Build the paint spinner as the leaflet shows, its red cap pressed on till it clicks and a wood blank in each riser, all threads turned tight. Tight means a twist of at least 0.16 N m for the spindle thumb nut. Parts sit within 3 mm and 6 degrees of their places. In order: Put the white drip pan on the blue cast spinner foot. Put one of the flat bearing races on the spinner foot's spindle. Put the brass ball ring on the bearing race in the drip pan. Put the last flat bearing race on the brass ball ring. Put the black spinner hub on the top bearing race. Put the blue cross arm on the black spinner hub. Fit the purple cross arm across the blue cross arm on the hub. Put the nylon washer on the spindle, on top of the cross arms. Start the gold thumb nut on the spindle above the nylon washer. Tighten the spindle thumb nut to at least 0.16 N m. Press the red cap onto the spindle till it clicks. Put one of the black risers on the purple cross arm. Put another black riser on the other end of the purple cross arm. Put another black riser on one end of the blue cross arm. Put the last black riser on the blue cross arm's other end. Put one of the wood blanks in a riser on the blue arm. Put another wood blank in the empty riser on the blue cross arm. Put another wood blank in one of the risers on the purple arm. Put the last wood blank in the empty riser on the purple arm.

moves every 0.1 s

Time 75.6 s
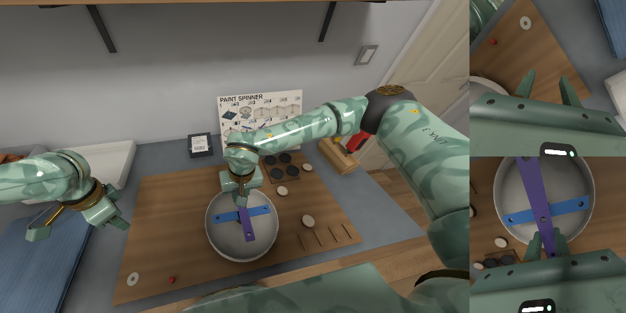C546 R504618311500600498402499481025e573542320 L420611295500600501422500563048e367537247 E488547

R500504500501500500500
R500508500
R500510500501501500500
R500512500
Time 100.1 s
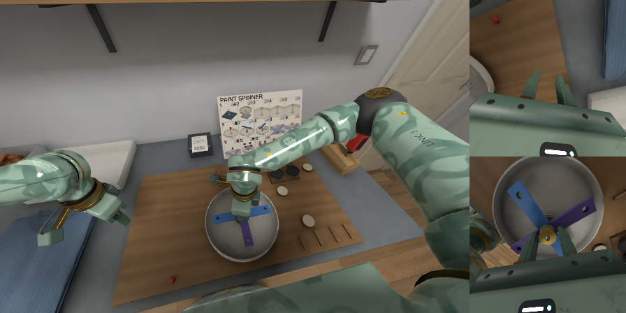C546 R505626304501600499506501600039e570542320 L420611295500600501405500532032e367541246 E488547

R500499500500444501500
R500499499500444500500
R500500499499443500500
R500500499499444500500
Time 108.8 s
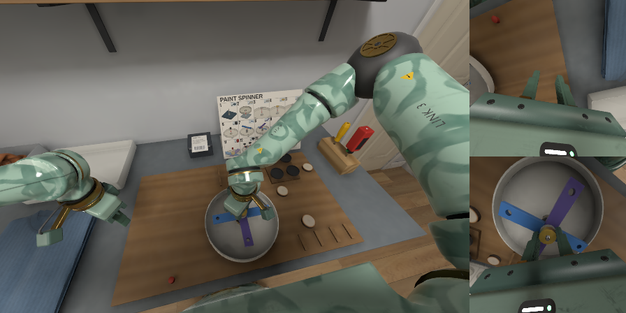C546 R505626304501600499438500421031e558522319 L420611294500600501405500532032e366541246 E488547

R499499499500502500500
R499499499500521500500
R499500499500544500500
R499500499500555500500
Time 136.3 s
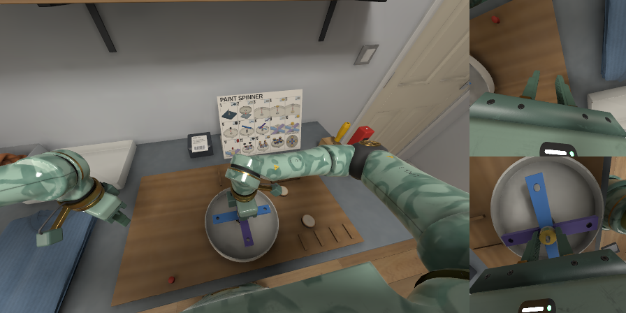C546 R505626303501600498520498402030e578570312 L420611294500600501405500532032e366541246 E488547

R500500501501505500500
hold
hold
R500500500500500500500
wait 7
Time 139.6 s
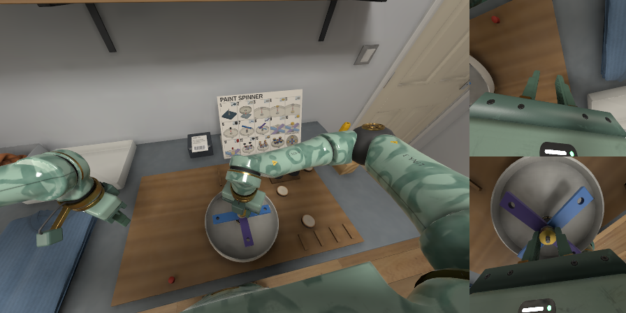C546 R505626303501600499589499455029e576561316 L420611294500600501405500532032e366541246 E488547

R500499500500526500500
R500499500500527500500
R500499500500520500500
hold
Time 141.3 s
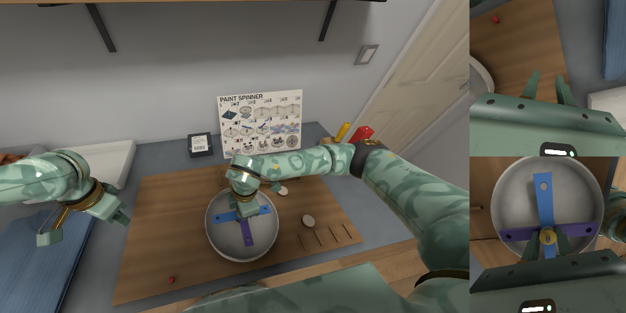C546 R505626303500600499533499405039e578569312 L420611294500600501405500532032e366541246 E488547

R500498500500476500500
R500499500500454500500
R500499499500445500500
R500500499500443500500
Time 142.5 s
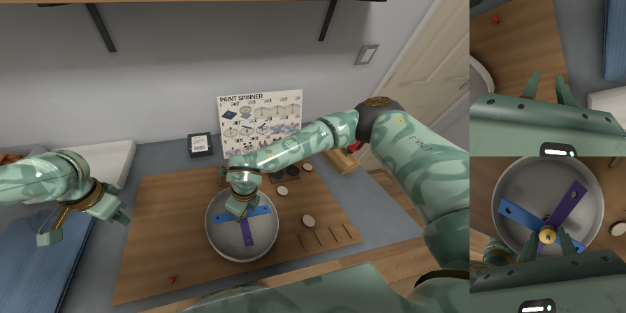C546 R505626303501600499546501589039e572547319 L420611294500600501405500532032e367541246 E488547

R500499499500444500500
R500499499499444501500
R500499499499444500500e490481501
R500500500500444500500
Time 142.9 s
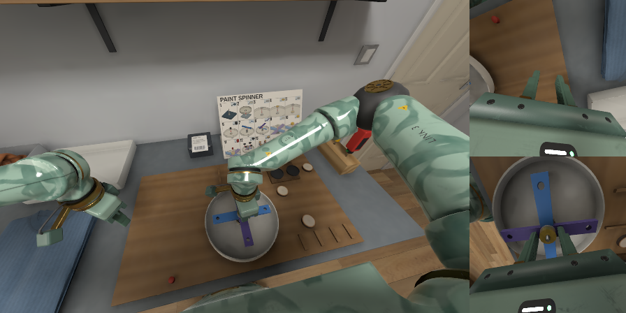C546 R505626303501600499461501592039e568538320 L420611295500600501405500532032e366541246 E488547

R500500500500444501500
R500499499499444500500
R500499499499443500500
R500499500500443500500
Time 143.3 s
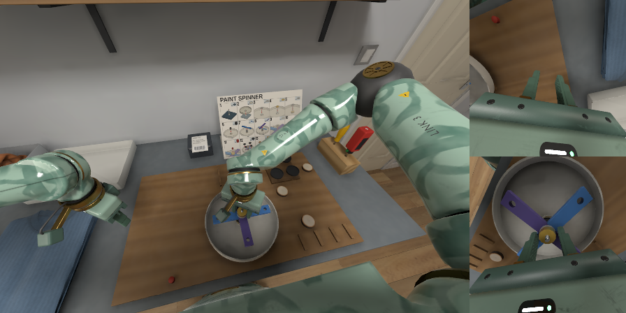C546 R505626303500600499408501540039e564531320 L420611295500600501405500532032e366541246 E488547

R500499500500444500500
R500500499499444500500
R500500499499443500500
R500499500500448501500
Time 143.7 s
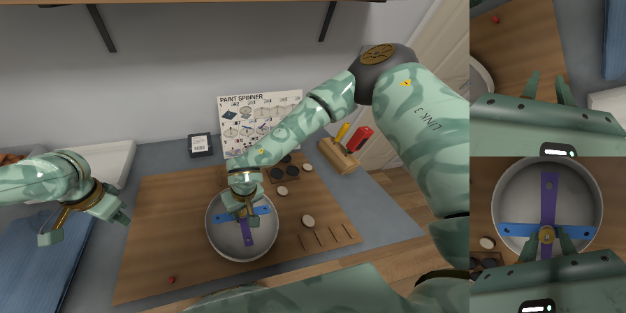C546 R505626303501600499416500446039e559525320 L420611295500600501405500532032e367541246 E488547

R500499500500468500500
R501500499500489500500
hold
hold
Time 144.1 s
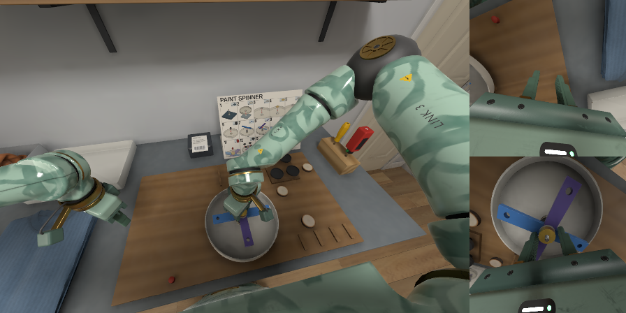C546 R505626303500600499435499424039e558523319 L420611295500600501405500532032e367541246 E488547

R500499500500500500479
hold
R499499499500500500500
hold
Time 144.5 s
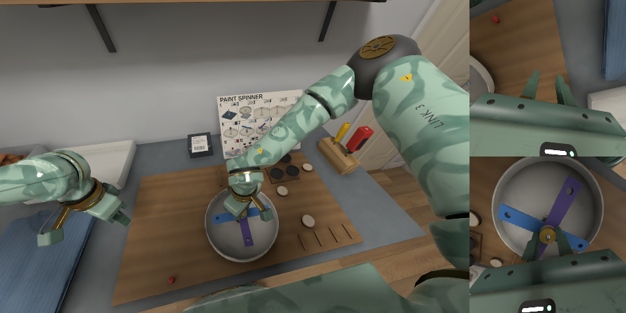C546 R506626304501600499435500424030e558523319 L420611295500600501405500532032e366541246 E488547

R499499499500502500500
R499499499500512500500
R499499499500522500500
R499499499500527500500
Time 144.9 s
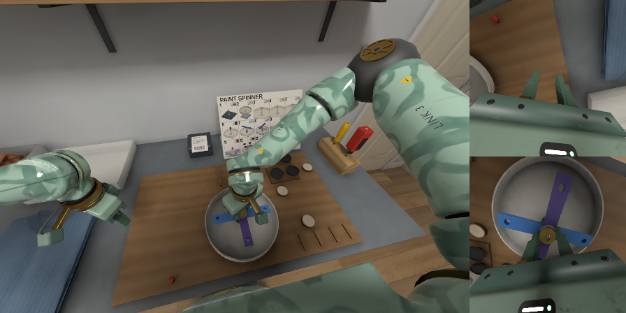C546 R505626304500600499419500441030e559524319 L420611295500600501405500532032e366541246 E488547

R499499499500526500500
R499499499500520500500
R499499499500513500500
R499499499500510500500
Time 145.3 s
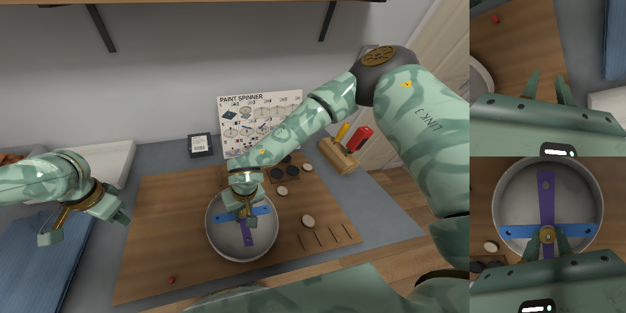C546 R505626304500600499407500464030e561526320 L420611295500600501405500532032e366541246 E488547

R499499499500509500500
R499499499500509500500
R499499499500511500500
R499499499500518500500
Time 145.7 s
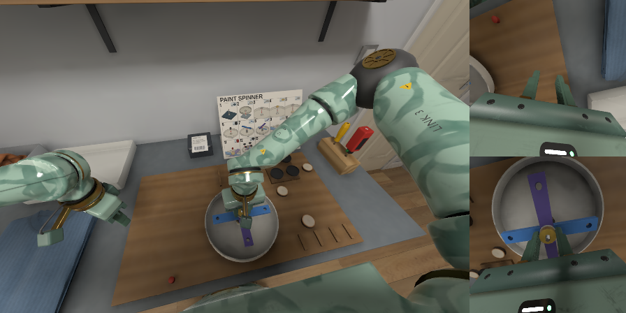C546 R505626304500600499402500480030e562527320 L420611295500600501405500532032e366541246 E488547

R499499499500524500500
R499499500500526499500
R499499500500527499500
R499499500500528500500
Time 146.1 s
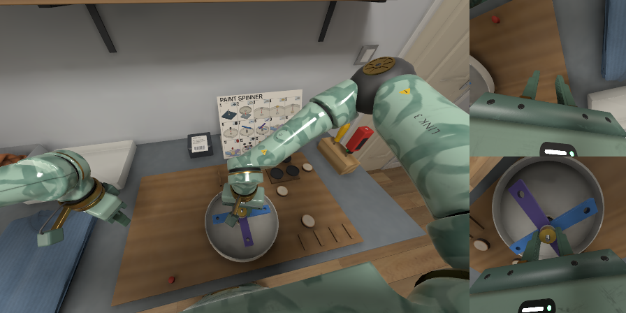C546 R505626304500600499402500520030e564530320 L420611295500600501405500532032e366541246 E488547

R499499500500527500500
R499499500500520500500
R499499500500513500500
R499499500500510500500
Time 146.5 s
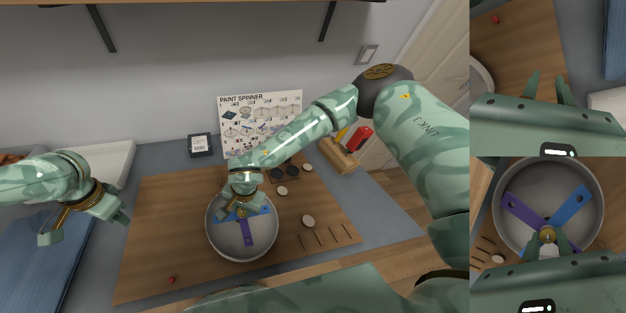C546 R505626304500600499411501545030e565533320 L420611295500600501405500532032e366541246 E488547

R500500500500499500500
hold
hold
hold
hold
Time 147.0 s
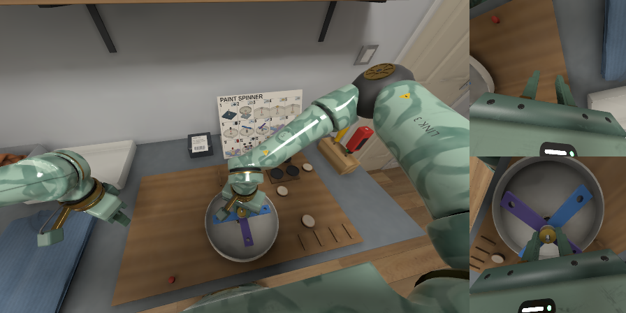C546 R506626304500600499410501543030e566533321 L420611295500600501405500532032e366541246 E488547

R500500500500506500500
R500500500500513500500
R500500500500516500500
R500500500500515500500
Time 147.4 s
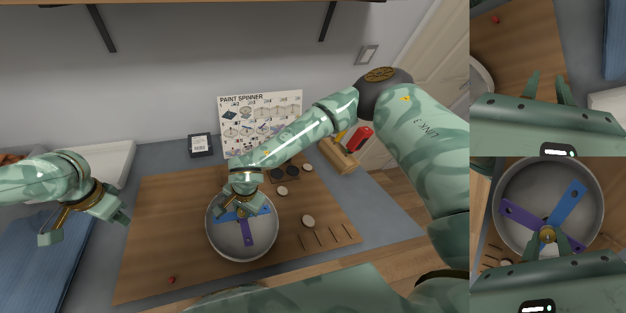C546 R505626304500600499419501559030e566534321 L420611295500600501405500532032e366541246 E488547

R500500500500510500500
hold
hold
R500499500500500500515
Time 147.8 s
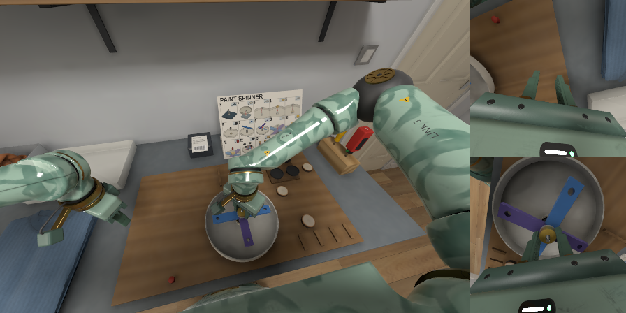C546 R506626304500600499422501563030e567535321 L420611295500600501405500532032e367541246 E488547

hold
R500500499500500500500
R500500499
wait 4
R500489499 L508506498
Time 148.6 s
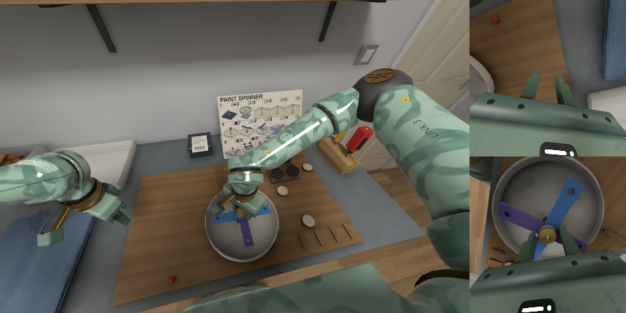C546 R505626304500600499422501563045e567535320 L420611295500600501405500532032e367541246 E488547

R501479500 L518513495
R505478503 L527520489
R512482507 L532524482
R523485515500501500500 L534526475
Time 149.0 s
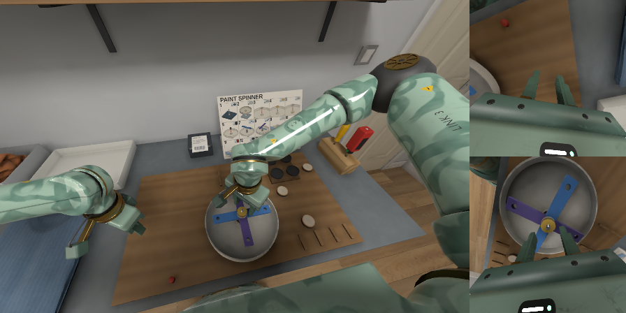C546 R507618305500600499422501563045e572529319 L429619291500600501405500532032e370546254 E488547

R533488522500502500528 L534524471
R539491526500503499500 L533523467
R541494528500503499500 L531522465
R540496528500503500500 L528521465
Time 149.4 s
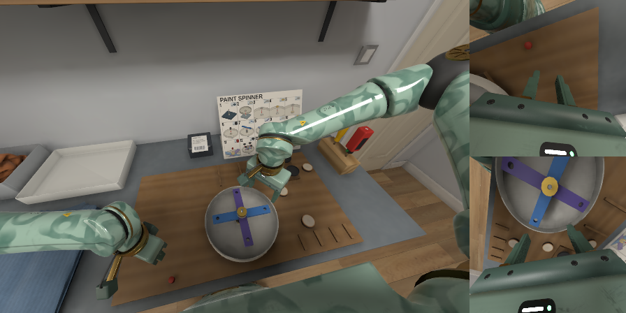C546 R524613316500600499425501566073e589525313 L445631276500600501405499532032e376556262 E488547

R540497528 L525520466
R541497528500502499500 L518517474
R542497528500503499500e530506482 L511513483
R541498528500503499500e528512483 L505507492
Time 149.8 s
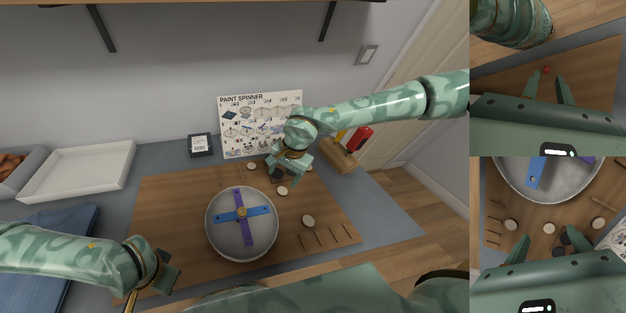C546 R542612329499600499427501568073e604526305 L453639264500600501405499532032e383566266 E488547

R541499529500503499500e523511485
R541500529500503499500e518509485 L500499499
R541500528501503499500e514504489
R541500528501503499500e509503491
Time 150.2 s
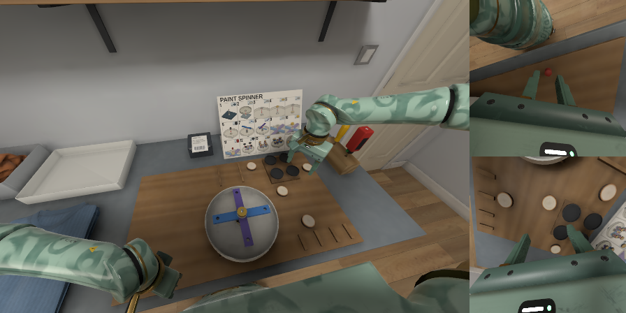C546 R559612340500600498430501571073e613529298 L454639264500600501405500532032e383567265 E488547

R541500528500503499500e508509493
R540500528500503499500 L500500500
R537500526
R528499520501502500500
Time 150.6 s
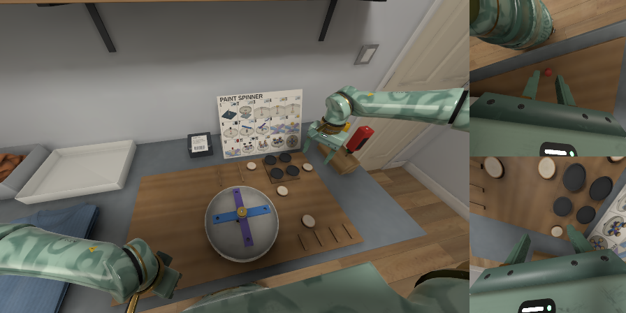C546 R579612354500600498433501574073e615532296 L453639263500600501405500532032e383566265 E488547

R519500513
R510500506
hold
hold
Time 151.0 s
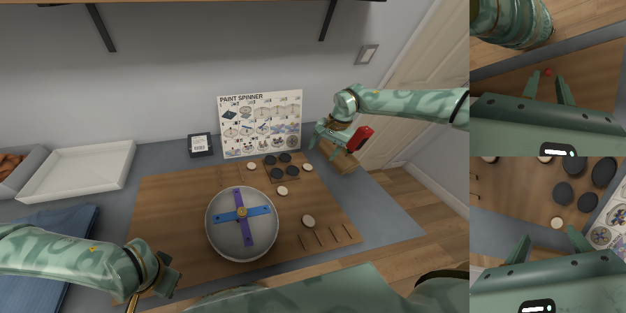C546 R584612357500600499434501575073e615533296 L454639264500600501405500532032e383566265 E488547

hold
hold
L499508501
L499516501
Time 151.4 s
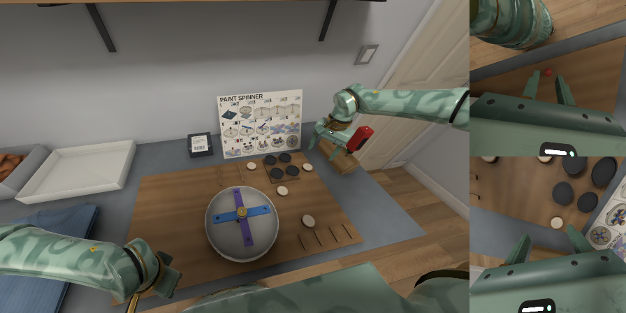C546 R584612357500600499434501575073e615533296 L453641264500600501405500533032e383567265 E488547

L499515500
L500510500
R500500500 L500505500
hold
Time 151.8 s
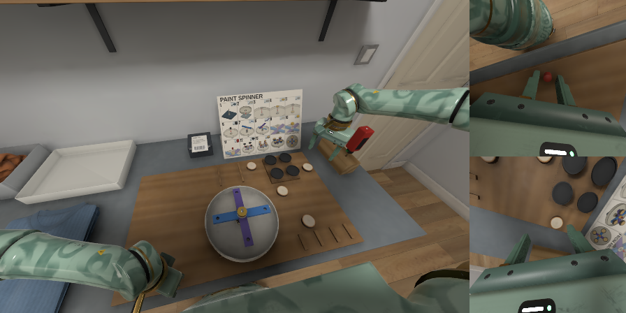C546 R584612357500600499434501575073e615533296 L453646264500600501405500533032e383570264 E488547

hold
L500499500500500500468
hold
hold
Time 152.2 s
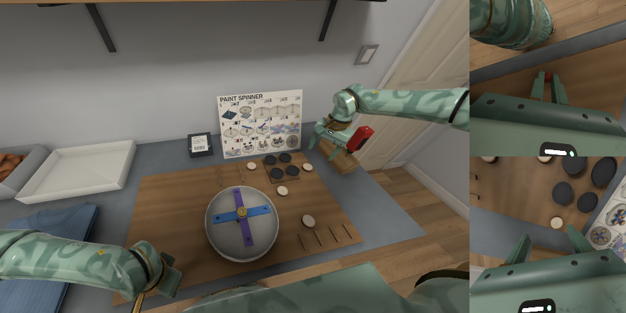C546 R584612357500600499434501575073e615533296 L453646264500600501405500533015e383570264 E488547

L500500499
hold
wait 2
L503490505
L508480512
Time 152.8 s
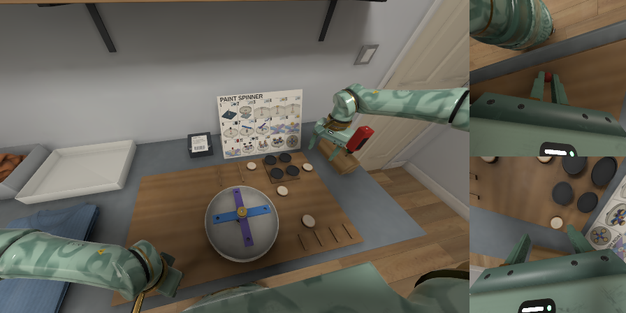C546 R584612357500600499434501575073e615533296 L454644265500600501405500533015e384569265 E488547

L516476522
L523475531
L528475535
L530475536
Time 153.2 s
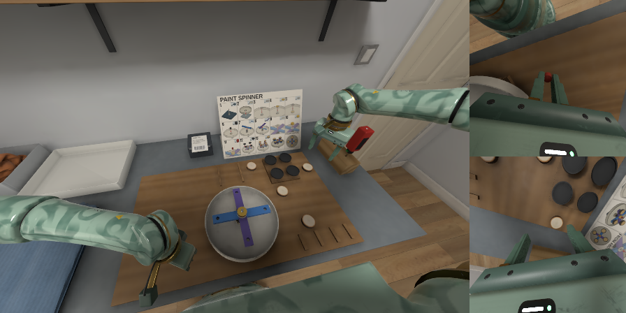C546 R584612357500600499434501575073e615533296 L463633277500600501405500532015e392562277 E488547

L532476535
L534477533
L536478531
L538478529
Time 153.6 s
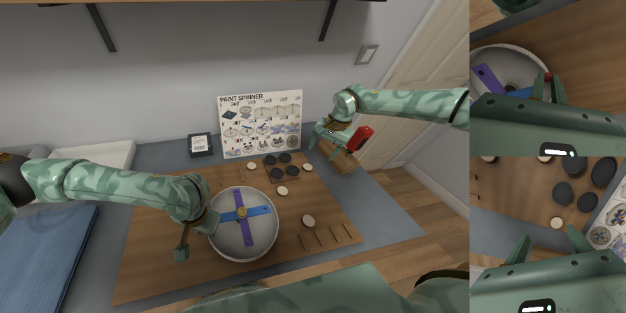C546 R584612357500600499434501575073e615533296 L479622292500600500405500532015e407553289 E488547

L540480526
L542481524
L542485520501500500500
L540490515
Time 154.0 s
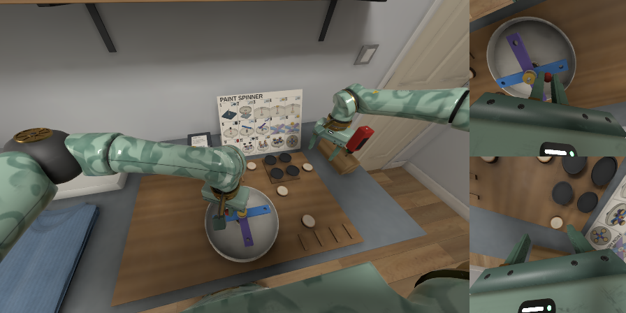C546 R584612357500600499434501575073e615533296 L497614302500600500405500532015e426547296 E488547

L530497509e528504503
L518504505e516509500
L507505502
hold
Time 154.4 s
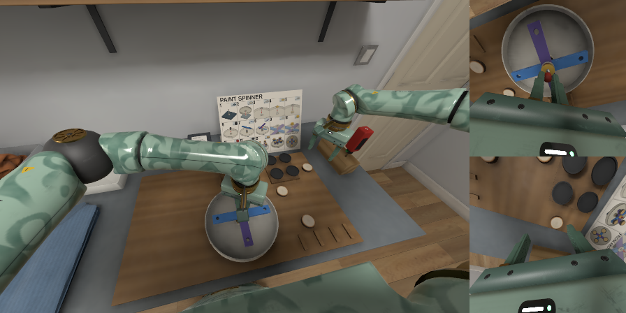C546 R584613357500600499434501575073e615533297 L507615305500600501405500532015e435550297 E488547

hold
L500500499
hold
L499502500
L499505500
